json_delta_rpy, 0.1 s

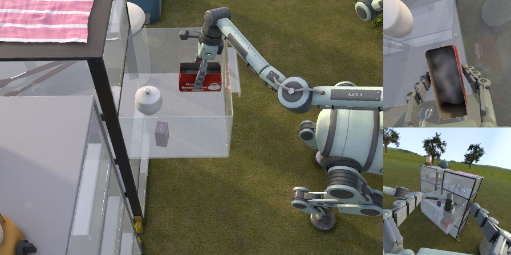R 457 -240 427, 62 78 -7, 78 -63 -5, 116. L 712 -37 52, 23 6 -97, 25 -97 0, 75. Camera 486 902 1045, 15 -58 -80, -97 -24 -1

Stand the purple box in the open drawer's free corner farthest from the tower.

{"left": {"position": {"x": 0.0, "y": 0.0, "z": 2.5}, "grip": 0.71}}
